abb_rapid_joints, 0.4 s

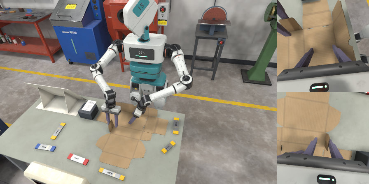R joints 78 16 -84 64 -110 79 49, 614 -100 862, 21 0 -98, 0 -100 0, 50. L joints 75 28 -95 85 -85 53 -38, 487 4 819, 0 -48 -88, -100 0 0, 85. Torso joints 369. Base. Camera 1276 380 1869, -70 -27 -67, -30 95 -7
T_ROB_R: MoveAbsJ [78.0,16.3,-84.3,64.4,-110.4,79.3,49.0], vmax, fine, tool0;
T_ROB_R: g_MoveTo 50.1;
T_ROB_L: MoveAbsJ [74.9,27.7,-95.4,84.9,-84.5,52.8,-38.3], vmax, fine, tool0;
T_ROB_L: g_MoveTo 85.3;
Set_torso [368.9];
Set_base [0.0,0.0,0.0];

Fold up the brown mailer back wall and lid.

T_ROB_R: MoveAbsJ [77.8,18.2,-83.9,64.4,-109.8,78.6,46.6], vmax, fine, tool0;
T_ROB_R: g_MoveTo 0.4;
T_ROB_L: MoveAbsJ [73.7,26.8,-96.1,83.2,-85.1,52.3,-39.3], vmax, fine, tool0;
Set_torso [367.9];
Set_base [0.0,-0.1,0.0];
